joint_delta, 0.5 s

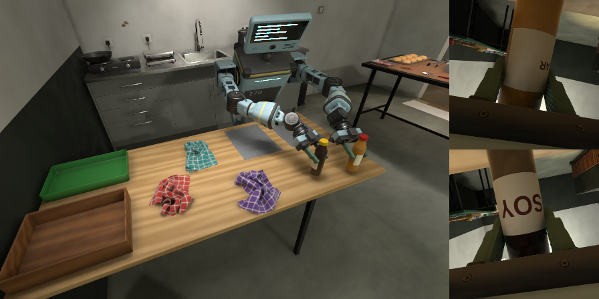R joints 119 11 -92 55 -143 35 -121, 836 -49 105, 88 22 -42, -25 97 -1, 47. L joints 119 12 -94 49 -144 36 -117, 862 117 99, 90 -8 -42, 9 100 -1, 47. Torso joints 311. Base. Camera 1417 -605 681, -79 19 -59, 27 96 -4

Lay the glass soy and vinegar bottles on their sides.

R525566529645540638573490 L529551528650535659583490 B500500500
